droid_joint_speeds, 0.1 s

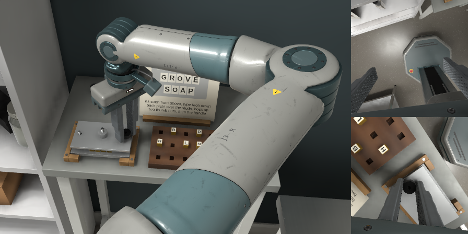R joints 98 34 -102 110 -87 80 22, 560 -142 953, 0 0 -100, -80 60 0, 24. L joints -31 140 75 132 139 -82 82, 331 161 1233, 0 0 -100, 0 -100 0, 128. Torso joints 710. Camera 6 -332 1611, 69 9 -72, 19 -98 6

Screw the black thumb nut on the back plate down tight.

[0.00, 0.00, 0.00, 0.00, 0.00, 0.00, 2.12, 1.00, 0.00, 0.00, 0.00, 0.00, 0.00, 0.00, 0.00, 0.00, 0.000]
